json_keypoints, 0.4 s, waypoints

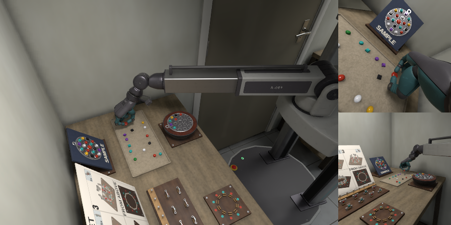R 865 -226 31, 0 0 -100, 97 26 0, 0, tips 18 34 104, 19 61 104, 6 33 76, -8 29 69, -17 31 61. Base. Camera 882 548 828, -21 -69 -69, -96 29 0
{"arm": {"points": [864.5, -225.9, 151.4, 854.9, -228.6, 31.4, 874.2, -223.5, 31.4], "thumb": [17.7, 33.8, 104.3], "index": [18.9, 60.8, 104.4], "middle": [6.5, 33.0, 76.1], "ring": [-8.0, 29.0, 68.9], "little": [-16.8, 30.6, 60.9]}, "base": [0.0, 0.0, 0.000]}

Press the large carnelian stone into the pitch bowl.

{"arm": {"points": [783.1, -196.3, 189.8, 773.3, -199.0, 69.8, 792.6, -193.9, 69.8], "thumb": [17.8, 35.4, 102.9], "index": [19.5, 56.8, 102.3], "middle": [6.4, 33.0, 75.8], "ring": [-8.1, 28.8, 67.3], "little": [-16.0, 30.9, 61.6]}, "base": [-0.3, -0.1, 0.000]}
